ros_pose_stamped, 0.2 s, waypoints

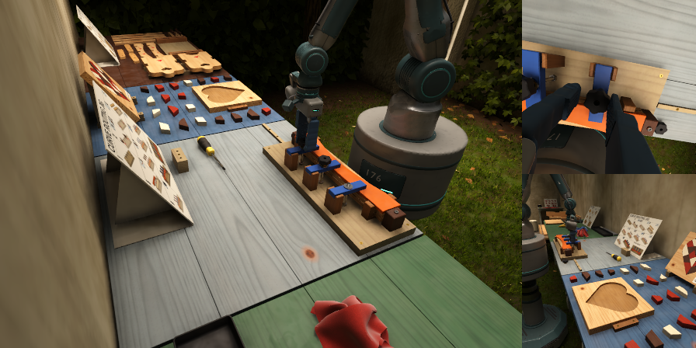R 292 -227 104, 0 -1 -100, -47 -88 1, 46. Base. Camera 1054 259 597, -62 -53 -58, -66 75 3
pose: {position: {x: 0.2919, y: -0.2269, z: 0.1037}, orientation: {x: 0.970, y: -0.244, z: 0.000, w: 0.003}}
gripper: {position: 0.0455}
base: {forward: 0.0000, left: 0.0000, turn_left: 0.000}

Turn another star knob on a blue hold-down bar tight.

pose: {position: {x: 0.3017, y: -0.2301, z: 0.1035}, orientation: {x: 1.000, y: 0.005, z: 0.000, w: 0.002}}
base: {forward: 0.0008, left: 0.0006, turn_left: 0.000}
